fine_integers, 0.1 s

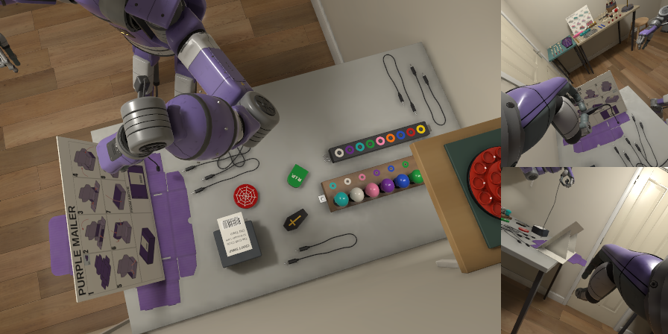R 237 -316 141, 27 45 -85, 65 57 50, 12, tips 15 28 124, 15 66 126, 6 44 75, -10 40 66. L 372 281 450, -18 4 -98, -64 75 15, 0, tips 18 -35 106, 20 -55 108, 6 -46 63, -10 -43 56. Base. Camera 463 578 1181, -22 -9 -97, -41 91 1
23663,-31645,14095,11590,27200,8299,1193,1530,2772,12419,1537,6576,12557,633,4355,7459,-1037,4030,6635,37202,28139,45045,10376,-27965,-1544,0,1809,-3546,10630,1973,-5544,10824,646,-4550,6322,-1011,-4300,5578,0,0,0

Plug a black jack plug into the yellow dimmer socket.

23666,-31638,14107,11592,27195,8299,1192,1536,2753,12422,1481,6645,12537,625,4369,7475,-1039,4030,6645,37198,28151,45069,10376,-27964,-1541,0,1881,-4418,10205,2062,-4712,10339,649,-4552,6314,-1012,-4305,5614,-209,435,97
